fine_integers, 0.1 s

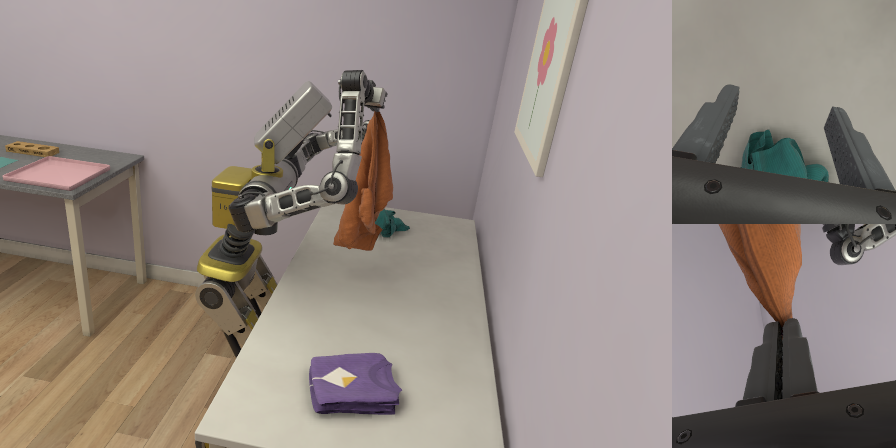R 363 39 1386, 23 85 -47, -97 24 -4, 2. L 351 343 1031, 15 -40 -90, -95 21 -25, 66. Base. Camera 514 -1608 1735, -13 90 -41, 98 18 8
36267,3910,138554,-13493,16813,7557,196,35069,34266,103088,17852,-23414,6304,6566,0,0,0

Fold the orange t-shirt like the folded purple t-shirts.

36262,3914,138568,-13504,16805,7559,0,35069,34269,103068,17851,-23416,6305,6566,3,-1,0
